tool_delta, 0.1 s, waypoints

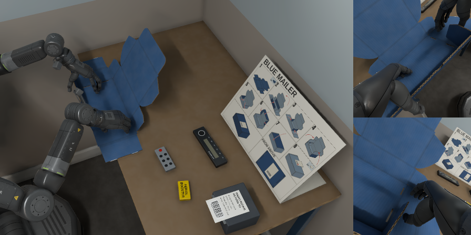R -235 1052 792, -7 98 17, 92 0 39, 54, tips 16 13 124, 21 82 125, 4 82 125, -12 83 122, -27 85 109. L -385 1051 987, -15 97 -19, -98 -18 -12, 96, tips 16 8 123, 21 -102 126, 6 -107 124, -13 -104 123, -28 -104 103. Base. Camera 1941, 0 78 62, 100 0 0

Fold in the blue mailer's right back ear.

R457529491500500500501t500499500i500500500m500500500r500500500 L498505516493501499489t500498501i500497499m499522502r497495499l500500499 B501500500
